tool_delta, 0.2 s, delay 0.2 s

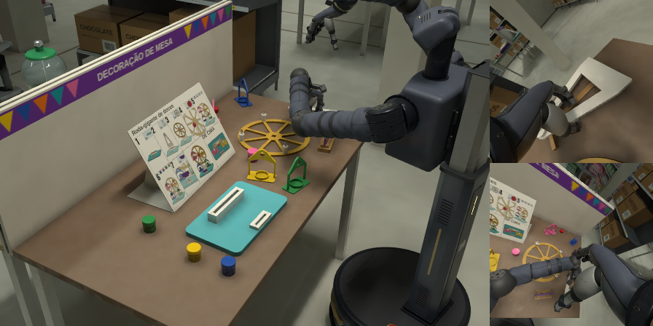R 266 617 1718, 1 100 -7, -70 5 71, 96, tips 15 -12 123, 21 106 124, 4 106 125, -13 107 122, -28 104 102. L 297 1010 1958, 0 100 0, -66 0 -75, 36, tips 15 -21 124, 24 -71 125, 6 -72 125, -10 -40 66, -22 -39 59. Base. Camera 1049, 0 54 84, 100 0 0

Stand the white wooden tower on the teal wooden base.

R500500500 L500500513500500500471t501488499i499508500m500511499r500500500l500500501
